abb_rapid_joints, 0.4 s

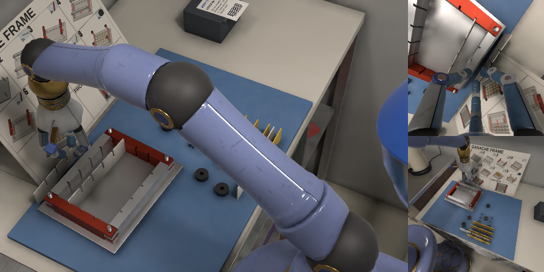R joints -1 47 -10 68 8 65 -8, 637 -44 910, 0 0 -100, 100 -2 0, 18, tips 0 -17 146, 15 9 147, -15 9 147. Torso joints 503. Base. Camera 6 505 1912, 31 -55 -78, -88 -48 -2
MoveAbsJ [-1.3,47.4,-10.2,68.2,8.1,65.2,-8.2], vmax, fine, tool0;
g_MoveTo 17.9;
Set_thumb [0.0,-17.0,146.3];
Set_index [14.6,8.6,146.9];
Set_middle [-14.6,8.6,146.6];
Set_torso [502.9];
Set_base [0.0,0.0,0.0];

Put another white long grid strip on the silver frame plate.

MoveAbsJ [-0.5,56.0,-9.1,55.8,8.3,68.9,-8.3], vmax, fine, tool0;
g_MoveTo 17.3;
Set_thumb [0.0,-16.8,146.2];
Set_index [14.6,8.0,147.0];
Set_middle [-14.5,8.0,146.7];
